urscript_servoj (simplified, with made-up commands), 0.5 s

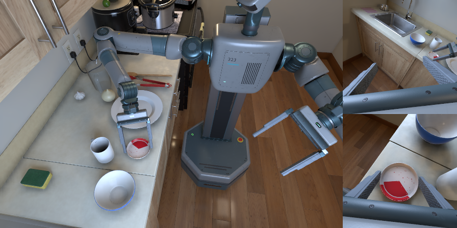R joints 51 96 -61 134 -109 47 26, 489 -434 21, 55 20 -81, 34 -94 0, 107. L joints 62 33 -29 128 -105 82 41, 574 49 243, 43 -75 -50, -68 -63 36, 128. Torso joints 666. Camera 940 -197 819, -64 -11 -76, -15 99 -2
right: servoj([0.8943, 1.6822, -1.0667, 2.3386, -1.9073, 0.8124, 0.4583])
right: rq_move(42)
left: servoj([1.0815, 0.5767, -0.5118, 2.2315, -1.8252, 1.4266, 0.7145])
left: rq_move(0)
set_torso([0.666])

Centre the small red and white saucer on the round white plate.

right: servoj([0.9157, 1.7192, -1.0296, 2.3477, -1.8091, 0.8311, 0.3807])
right: rq_move(62)
left: servoj([1.0814, 0.5772, -0.5112, 2.2329, -1.8249, 1.4267, 0.7155])
